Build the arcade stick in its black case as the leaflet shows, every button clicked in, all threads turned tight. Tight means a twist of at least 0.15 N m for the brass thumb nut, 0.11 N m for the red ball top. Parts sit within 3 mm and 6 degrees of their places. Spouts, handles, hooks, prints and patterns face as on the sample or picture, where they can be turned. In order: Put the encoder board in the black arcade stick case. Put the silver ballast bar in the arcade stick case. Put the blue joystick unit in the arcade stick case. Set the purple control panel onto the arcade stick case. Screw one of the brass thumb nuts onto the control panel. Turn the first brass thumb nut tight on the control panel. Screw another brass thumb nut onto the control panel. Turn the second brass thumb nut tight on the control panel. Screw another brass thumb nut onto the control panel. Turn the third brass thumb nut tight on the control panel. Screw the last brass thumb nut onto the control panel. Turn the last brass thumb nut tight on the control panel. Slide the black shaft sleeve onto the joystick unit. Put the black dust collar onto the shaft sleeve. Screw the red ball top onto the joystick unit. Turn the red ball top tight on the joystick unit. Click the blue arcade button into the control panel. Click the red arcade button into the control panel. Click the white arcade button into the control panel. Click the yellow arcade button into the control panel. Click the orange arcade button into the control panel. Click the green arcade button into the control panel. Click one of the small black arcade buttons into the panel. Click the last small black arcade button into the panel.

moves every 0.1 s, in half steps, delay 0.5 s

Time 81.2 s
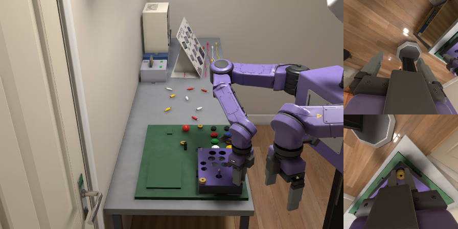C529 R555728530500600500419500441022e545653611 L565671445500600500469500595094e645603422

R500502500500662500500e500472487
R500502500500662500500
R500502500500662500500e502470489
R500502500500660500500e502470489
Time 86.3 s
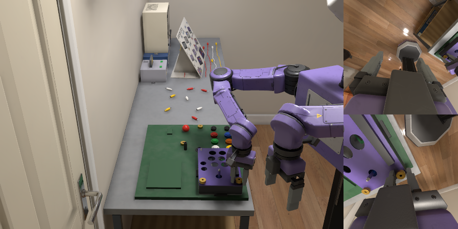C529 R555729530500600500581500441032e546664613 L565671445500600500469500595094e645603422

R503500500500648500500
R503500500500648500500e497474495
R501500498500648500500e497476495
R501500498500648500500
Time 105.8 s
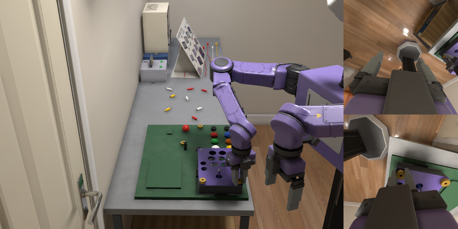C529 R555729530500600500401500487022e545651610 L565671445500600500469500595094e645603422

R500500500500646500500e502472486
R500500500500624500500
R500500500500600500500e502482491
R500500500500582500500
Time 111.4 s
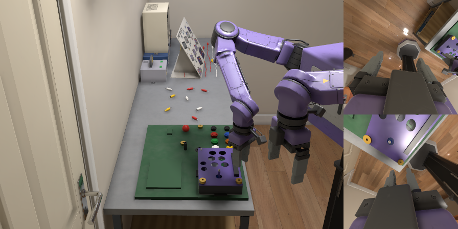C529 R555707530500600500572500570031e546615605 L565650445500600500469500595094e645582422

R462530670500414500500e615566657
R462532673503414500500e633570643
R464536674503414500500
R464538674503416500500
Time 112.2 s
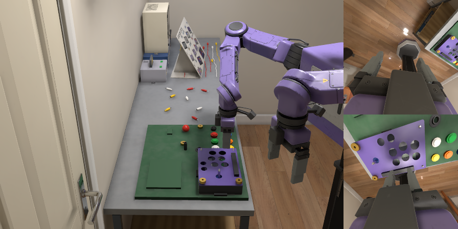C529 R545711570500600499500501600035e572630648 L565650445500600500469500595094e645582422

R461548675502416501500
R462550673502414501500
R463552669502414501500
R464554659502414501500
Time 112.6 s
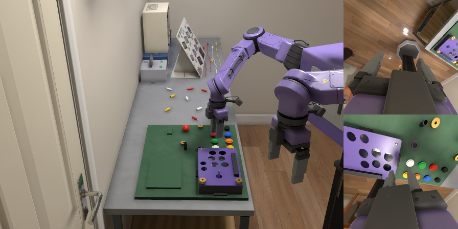C529 R539717597500600499456501590035e594640659 L565650445500600500469500595094e645582422

R470552630502422501500
R478546597502434501500
R487534558502456501500
R491522529502476501500
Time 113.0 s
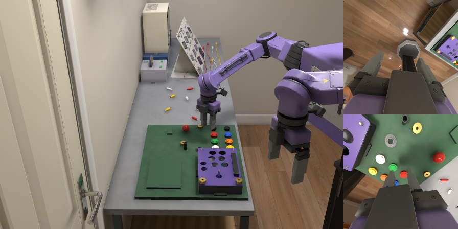C529 R533725625500600499420501560035e605645661 L565650445500600500469500595094e645582422

hold
R499506504
hold
hold
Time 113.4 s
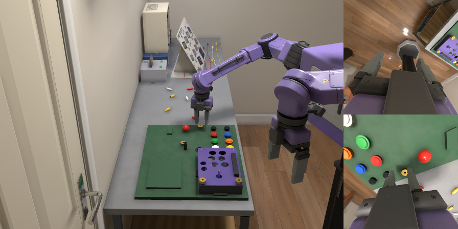C529 R528733644500600499402501522035e603645660 L565650445500600500469500595094e645582422

hold
hold
R498510496
R500520494
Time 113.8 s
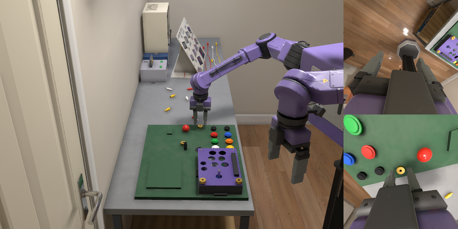C529 R528735647500600500401500515035e602645660 L565650445500600500469500595094e645582422

R500526494
R500526497
R500518500
hold
R500504500
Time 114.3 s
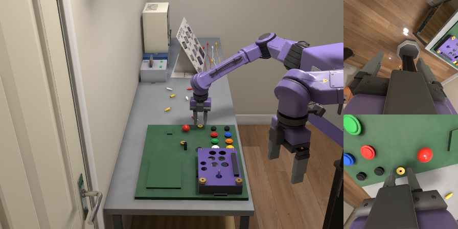C529 R527737646500600500401500515035e601645660 L565650445500600500469500595094e645582422

hold
hold
hold
R500500500502500501465
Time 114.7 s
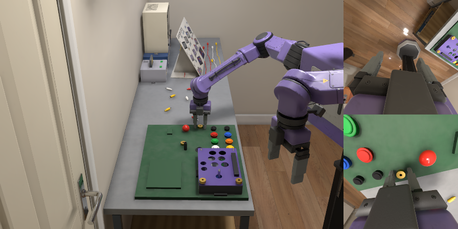C529 R527740646500600500401500515035e599644660 L565650445500600500469500595094e645582422

hold
hold
hold
hold
hold
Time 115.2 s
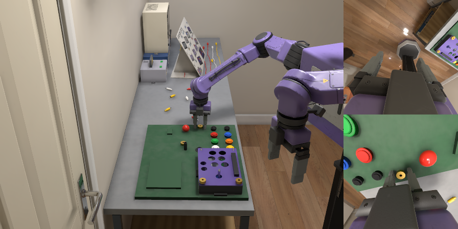C529 R527740646500600500401500515033e599644660 L565650445500600500469500595094e645582422

R500492500500498500500
R501478498
R505466488498476499500
R513456469500442497500
R527456444501406498500
R537456421501382498500
R545460404500370500500e536514502
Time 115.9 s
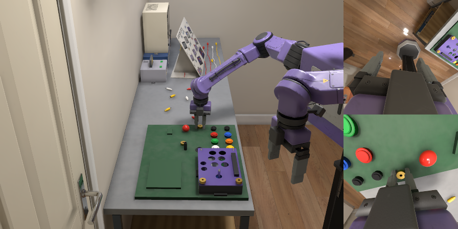C529 R527740646499600500401499515024e600644660 L565650445500600500469500595094e645582422

R550464393498364499500e526512501
R552468387498362499500
R555472384498360499500
R556476382498360499500
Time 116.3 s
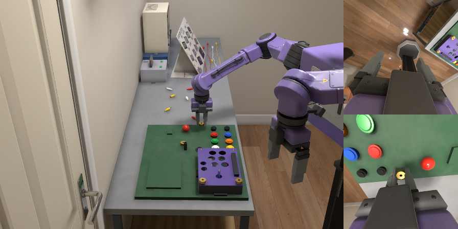C529 R531732639500600501404500473024e605645661 L565650445500600500469500595094e645582422

R558478381498360499500
R556480379498360499500
R556484382500360500500
R555490387498362499500
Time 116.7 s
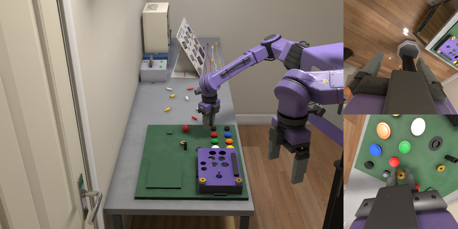C529 R538728624500600500441500419024e608647661 L565650445500600500469500595094e645582422

R551496391498362499500
R545504404498370499500
R535512425498382499500
R525518450498410499500
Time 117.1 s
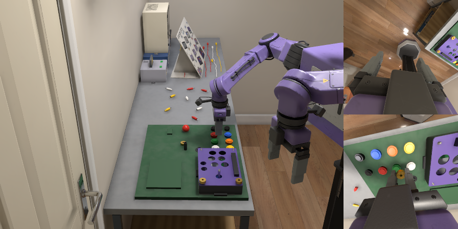C529 R547724604500600501515501401024e602644660 L565650445500600500469500595094e645582422

R513518472498446499500
R508514488
R503508497500492500500
hold
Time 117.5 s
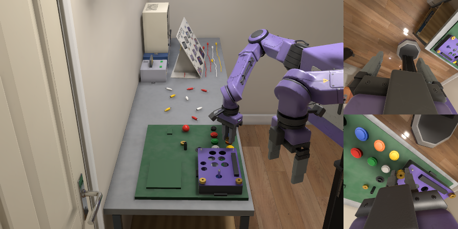C529 R555724588500600501579501439024e588638657 L565650445500600500469500595094e645582422

R500502500
hold
hold
hold
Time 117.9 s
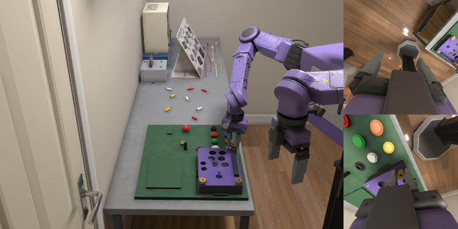C529 R557726583500600500594500466024e582636654 L565650445500600500469500595094e645582422

hold
R502502501
R502504501
R502508501
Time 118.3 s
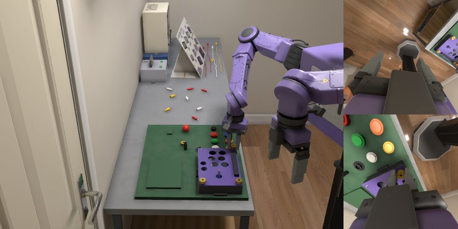C529 R557727583500600500594500466024e582636654 L565650445500600500469500595094e645582422

R500512500
R500510500
hold
R500500500
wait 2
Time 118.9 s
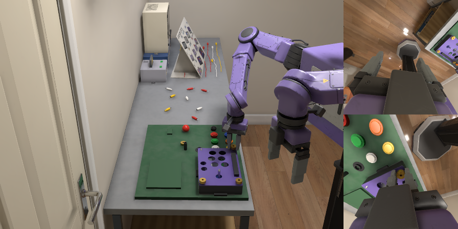C529 R557728583500600500594500466024e581636654 L565650445500600500469500595094e645582422

hold
hold
hold
R500500500500548500500
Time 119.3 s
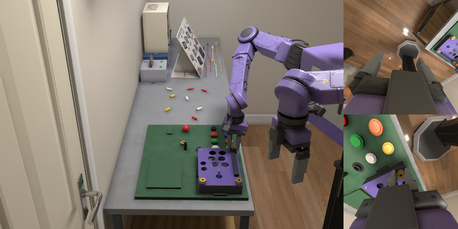C529 R557728583500600500594500466024e581636654 L565650445500600500469500595094e645582422

R500500500500598500500
R500500500499636502500
R500502500500652503500
R500502500502656501500
R500502500500658500500
R498502499500660500500
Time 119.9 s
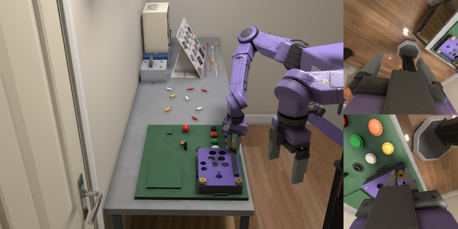C529 R557728583500600500590500455024e581636654 L565650445500600500469500595094e645582422

R498502499502660501500
R498502499502660501500
R498502499502658501500
R498502499500658500500
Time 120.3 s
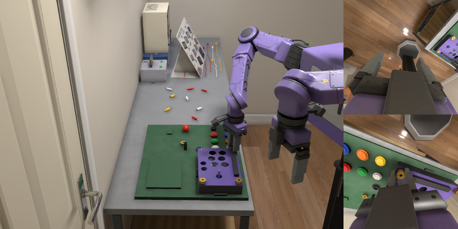C529 R557728583500600500528500404024e582636654 L565650445500600500469500595094e645582422

R498502499500660500500
R498502499500660500500
R498502499500660500500
R498502499500660500500
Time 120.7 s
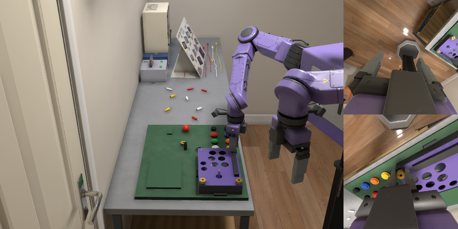C529 R557728583500600500443500418024e581636654 L565650445500600500469500595094e645582422

R498502499500660500500
R498502499500660500500
R498502499502658501500e503502500
R498502499502658501500
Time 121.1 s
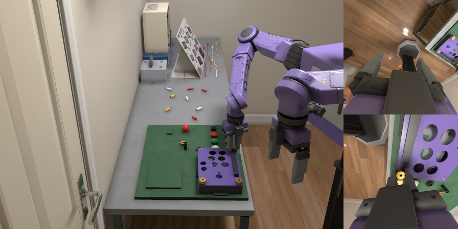C529 R557728583500600500400500502024e581636654 L565650445500600500469500595094e645582422

R498502499502658501500
R498502499502660501500
R498502499499660502500
R497502500500660503500
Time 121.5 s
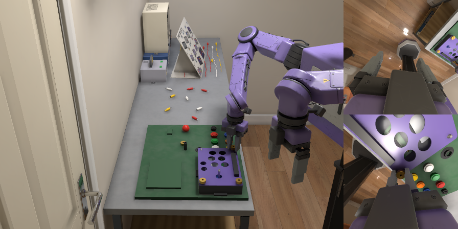C529 R557728583500600500430500572024e581636654 L565650445500600500469500595094e645582422

R497500500502652501500
R497500500500610500500
R498500499500562500500
hold
